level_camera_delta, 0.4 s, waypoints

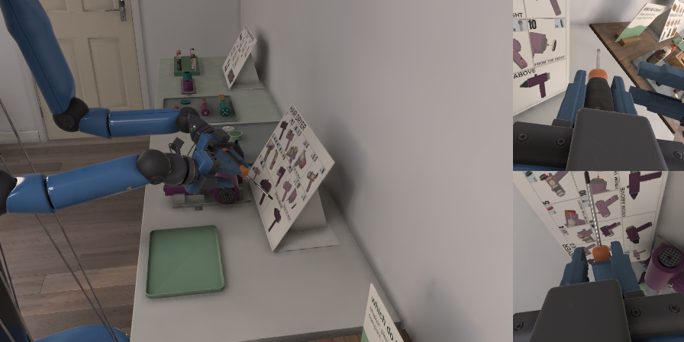R -58 577 999, 73 42 54, -47 88 -5, 30. L -43 587 1064, 67 32 -67, -58 -34 -74, 30. Base. Camera 802, 0 49 87, 100 -1 0

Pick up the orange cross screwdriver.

R500499500500500500470 L499500506495498508470 B500500500
